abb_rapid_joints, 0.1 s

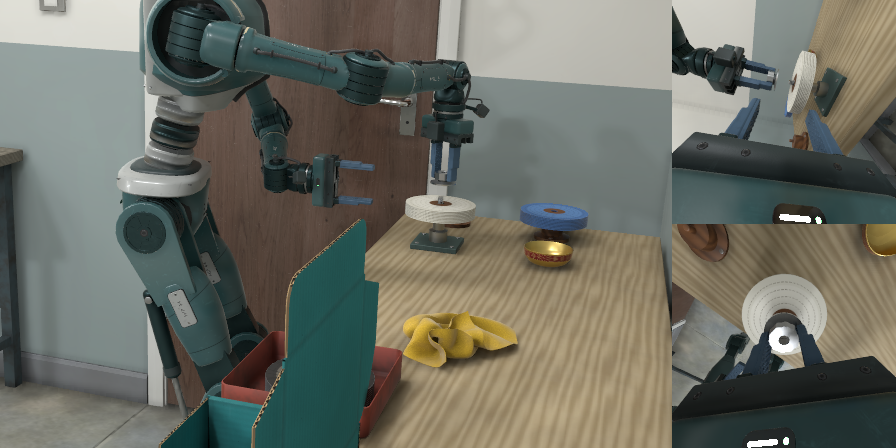R joints 78 2 -83 58 76 -89 -165, 539 19 159, 0 0 -100, 65 -76 0, 36. L joints 18 35 -86 114 -73 -70 11, 380 56 120, 97 -23 0, 0 0 -100, 65. Torso joints 446. Base. Camera 345 -1911 559, -2 97 -26, 100 3 4
T_ROB_R: MoveAbsJ [77.9,1.5,-83.4,57.9,76.2,-88.8,-164.5], vmax, fine, tool0;
T_ROB_R: g_MoveTo 36.3;
T_ROB_L: MoveAbsJ [17.8,35.5,-85.7,113.6,-73.5,-69.6,10.7], vmax, fine, tool0;
T_ROB_L: g_MoveTo 64.8;
Set_torso [446.0];
Set_base [0.0,0.0,0.0];

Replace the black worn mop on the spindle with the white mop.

T_ROB_R: MoveAbsJ [76.9,1.6,-83.7,57.8,75.5,-87.7,-164.6], vmax, fine, tool0;
T_ROB_R: g_MoveTo 0.0;
T_ROB_L: MoveAbsJ [17.8,35.5,-85.7,113.5,-73.5,-69.6,10.8], vmax, fine, tool0;
Set_base [0.1,-0.2,0.0];
